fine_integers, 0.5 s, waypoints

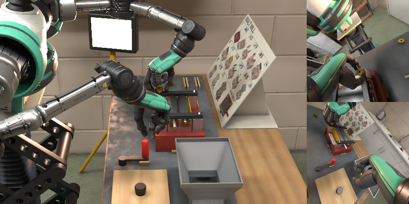R 415 -270 202, 0 0 -100, 82 57 0, 18, tips 15 31 124, 23 63 125, 6 64 125, -10 40 66, -21 39 60. L 456 67 148, 0 -2 -100, 98 21 0, 31, tips 16 -24 124, 23 -70 125, 6 -69 125, -10 -41 63, -21 -40 57. Base. Camera 385 -1298 858, 3 87 -49, 100 -4 0
41465,-27024,20248,-14608,-27772,0,1778,1519,3076,12430,2336,6339,12495,573,6370,12496,-1015,4021,6590,-2108,3883,5953,45595,6739,14755,19642,24319,-267,3064,1554,-2402,12402,2326,-7010,12514,573,-6923,12522,-968,-4065,6349,-2111,-3951,5735,0,0,0

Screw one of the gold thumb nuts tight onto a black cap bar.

41457,-26963,20294,-14610,-27776,10,1829,1520,3133,12435,2334,6335,12496,575,6369,12492,-1019,4022,6600,-2159,3874,5986,45551,6766,14764,4019,31137,-321,3086,1588,-2368,12403,2342,-6936,12451,672,-7025,12522,-966,-4047,6589,-2137,-3861,5963,-2,8,1
